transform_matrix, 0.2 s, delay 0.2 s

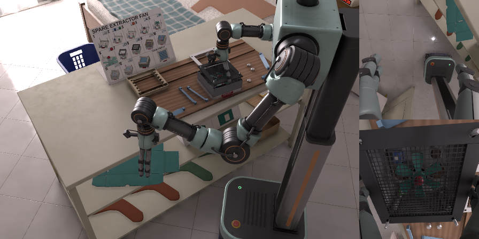R 333 -345 105, 2 1 -100, 61 -79 0, 126, tips 0 -92 134, 12 90 136, -12 90 137. L 512 318 193, 0 0 -100, 0 -100 0, 126, tips 0 75 145, 12 -74 147, -12 -74 147. Base. Camera 221 1083 1214, 16 -68 -71, -98 -20 -2
right matrix: 0.793 0.609 0.015 0.333 0.609 -0.793 0.013 -0.345 0.020 -0.001 -1.000 0.105; gripper: 0.126; thumb: 0.000 -0.092 0.134; index: 0.012 0.090 0.136; middle: -0.012 0.090 0.137
left matrix: 1.000 0.000 -0.002 0.512 0.000 -1.000 0.000 0.318 -0.002 0.000 -1.000 0.193; gripper: 0.126; thumb: 0.000 0.075 0.145; index: 0.012 -0.074 0.147; middle: -0.012 -0.074 0.147
base: 0.000 0.000 0.000

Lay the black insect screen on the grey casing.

right matrix: 0.793 0.609 0.016 0.333 0.609 -0.793 0.012 -0.344 0.020 0.000 -1.000 0.095; thumb: 0.000 -0.082 0.141; index: 0.012 0.083 0.140; middle: -0.012 0.080 0.142
